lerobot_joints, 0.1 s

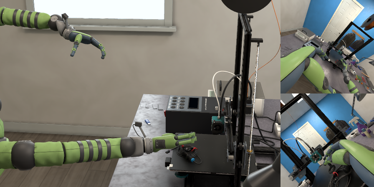R joints 10 77 51 52 -7 -25 10, 1005 -10 919, 66 74 -14, 74 -62 25, 0, tips 18 53 145, 24 70 145, 7 66 144. L joints -8 -15 -9 111 20 31 30, 551 254 1159, 35 -81 -48, -88 -46 14, 118, tips 15 27 141, 23 -110 144, 6 -110 144. Torso joints 273. Camera 1066 -1643 1732, -14 92 -36, 99 14 -1
{"right_j1.pos": 10.1, "right_j2.pos": 76.9, "right_j3.pos": 51.4, "right_j4.pos": 51.7, "right_j5.pos": -7.1, "right_j6.pos": -25.0, "right_j7.pos": 10.3, "right_grip.pos": 0, "right_thumb_x.pos": 18.3, "right_thumb_y.pos": 52.5, "right_thumb_z.pos": 144.7, "right_index_x.pos": 24.1, "right_index_y.pos": 70.0, "right_index_z.pos": 145.2, "right_middle_x.pos": 7.1, "right_middle_y.pos": 65.7, "right_middle_z.pos": 144.3, "left_j1.pos": -8.2, "left_j2.pos": -14.9, "left_j3.pos": -9.2, "left_j4.pos": 110.6, "left_j5.pos": 19.5, "left_j6.pos": 30.7, "left_j7.pos": 29.7, "left_grip.pos": 100, "left_thumb_x.pos": 15.1, "left_thumb_y.pos": 27.5, "left_thumb_z.pos": 140.9, "left_index_x.pos": 23.2, "left_index_y.pos": -110.2, "left_index_z.pos": 143.8, "left_middle_x.pos": 6.1, "left_middle_y.pos": -110.3, "left_middle_z.pos": 143.7, "t1.pos": 272.6}

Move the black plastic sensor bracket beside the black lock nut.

{"right_j1.pos": 10.2, "right_j2.pos": 82.7, "right_j3.pos": 60.6, "right_j4.pos": 43.1, "right_j5.pos": -23.2, "right_j6.pos": -12.2, "right_j7.pos": 16.2, "right_grip.pos": 0, "right_thumb_x.pos": 18.8, "right_thumb_y.pos": 61.6, "right_thumb_z.pos": 142.5, "right_index_x.pos": 24.0, "right_index_y.pos": 65.9, "right_index_z.pos": 144.4, "right_middle_x.pos": 7.1, "right_middle_y.pos": 60.2, "right_middle_z.pos": 142.2, "left_j1.pos": -8.2, "left_j2.pos": -14.9, "left_j3.pos": -9.2, "left_j4.pos": 110.5, "left_j5.pos": 19.6, "left_j6.pos": 30.7, "left_j7.pos": 29.6, "left_grip.pos": 100, "left_thumb_x.pos": 15.1, "left_thumb_y.pos": 27.5, "left_thumb_z.pos": 140.9, "left_index_x.pos": 23.2, "left_index_y.pos": -110.2, "left_index_z.pos": 143.8, "left_middle_x.pos": 6.1, "left_middle_y.pos": -110.3, "left_middle_z.pos": 143.7, "t1.pos": 272.6}
